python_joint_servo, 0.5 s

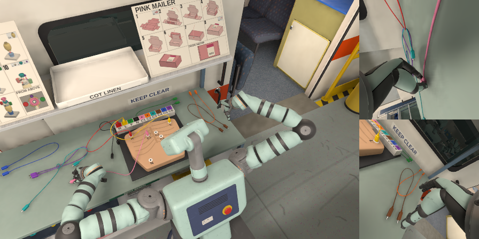R joints 77 137 -25 133 -85 72 -159, 439 -315 141, 0 0 -100, 100 0 0, 81, tips 13 -10 103, 18 89 104, 3 90 105. L joints 106 122 -91 134 65 -86 62, 488 516 12, -2 72 -69, -100 -3 0, 1, tips 13 -29 104, 14 -48 105, 5 -37 59. Torso joints 57. Base. Camera -226 263 1096, 58 -27 -76, -44 -90 -2
right.servo_j([1.343, 2.386, -0.445, 2.326, -1.492, 1.250, -2.775])
right.gripper.move(0.081)
right.move_thumb(0.013, -0.010, 0.103)
right.move_index(0.018, 0.089, 0.104)
right.move_middle(0.003, 0.090, 0.105)
left.servo_j([1.857, 2.135, -1.581, 2.334, 1.136, -1.499, 1.088])
left.gripper.move(0.001)
left.move_thumb(0.013, -0.029, 0.104)
left.move_index(0.014, -0.048, 0.105)
left.move_middle(0.005, -0.037, 0.059)
torso.move(0.057)
base.move(0.000, 0.000, 0.000)

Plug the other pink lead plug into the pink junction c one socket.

right.servo_j([1.341, 2.385, -0.449, 2.329, -1.495, 1.246, -2.771])
left.servo_j([1.969, 2.148, -1.613, 2.323, 1.209, -1.531, 1.036])
left.gripper.move(0.000)
left.move_thumb(0.016, -0.052, 0.095)
left.move_index(0.017, -0.025, 0.095)
left.move_middle(0.005, -0.037, 0.055)
torso.move(0.058)
